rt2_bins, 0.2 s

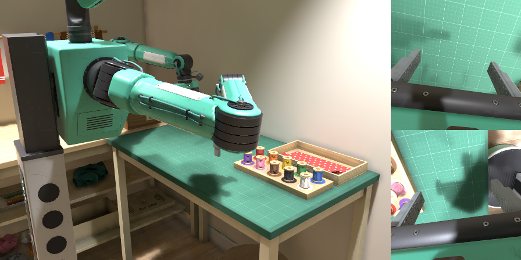R 421 -320 952, 0 0 -100, -99 -12 0, 110. L 536 156 961, 2 -15 -99, -99 -12 0, 110. Base. Camera -277 -1254 1395, 49 81 -31, 85 -52 -2

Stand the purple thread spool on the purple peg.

0 125 125 128 128 128 128 0 128 128 128 128 128 128 0 128 128 128
